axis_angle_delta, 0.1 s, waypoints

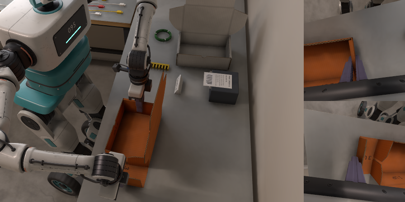R 494 -365 42, -5 26 -96, -17 95 26, 0. L 428 -44 40, 1 0 -100, -18 98 0, 9. Base. Camera 761 -732 1040, -24 58 -78, 92 38 0

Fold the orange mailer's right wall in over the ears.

right position: 0.1 -0.3 -2.7; rotation: -0.97 -0.21 0.09 4.9; gripper: 0.0
left position: -0.1 -0.1 -0.4; rotation: -0.70 0.70 -0.13 0.8; gripper: 0.0
base: 0.0 0.0 0.0
